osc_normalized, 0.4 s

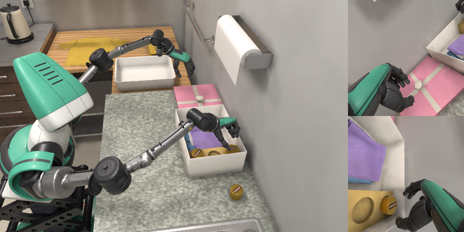R 824 -147 139, 50 -29 -81, 58 81 8, 54, tips 15 12 125, 24 82 126, 6 81 126, -10 40 66, -22 39 60. L 707 279 186, 13 -3 -99, -97 20 -13, 29, tips 15 -25 124, 21 -68 126, 4 -69 126, -13 -69 121, -28 -71 109. Base. Camera 504 -867 890, 10 76 -64, 99 -13 0

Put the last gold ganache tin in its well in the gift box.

[-0.046, -0.177, 0.053, 0.032, 0.077, -0.070, -0.42, 0.001, -0.045, 0.000, 0.000, 0.043, 0.000, 0.000, 0.043, 0.000, 0.000, 0.000, 0.000, 0.000, 0.000, 0.000, 0.000, 0.000, 0.000, 0.000, 0.000, 0.000, 0.42, 0.000, 0.000, 0.000, 0.000, 0.000, 0.000, 0.000, 0.000, 0.000, 0.000, 0.000, 0.000, 0.000, 0.000, 0.000, 0.000, 0.000, 0.000]
